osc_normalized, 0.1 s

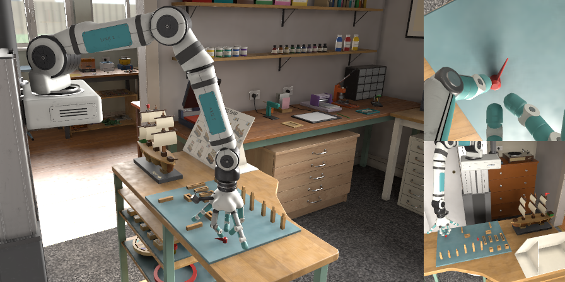R 490 -274 51, 0 0 -100, 95 31 0, 21, tips 0 -19 147, 109 -35 132, 11 15 147, -11 15 147, -113 -37 129. Base. Camera -27 -1207 703, 42 85 -31, 90 -44 2

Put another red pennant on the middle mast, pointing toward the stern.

[0.003, 0.007, -0.049, 0.000, 0.000, 0.000, 0.73, 0.000, 0.000, 0.000, 0.000, 0.000, 0.000, 0.000, 0.000, 0.000, 0.000, 0.000, 0.000, 0.000, 0.000, 0.000, 0.000, 0.000, 0.000]
